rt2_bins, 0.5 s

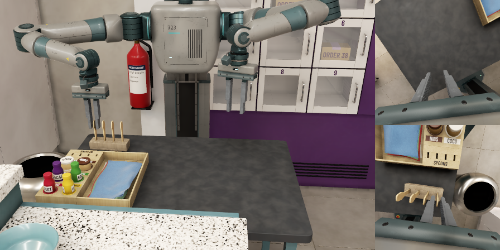R 443 -351 96, 0 0 -100, -12 -99 0, 17. L 529 185 199, 1 -1 -100, -43 -91 0, 38. Base. Camera 1843 41 731, -91 -2 -41, -2 100 -1

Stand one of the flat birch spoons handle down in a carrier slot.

0 128 128 127 128 128 128 234 128 128 128 128 128 128 178 128 128 128
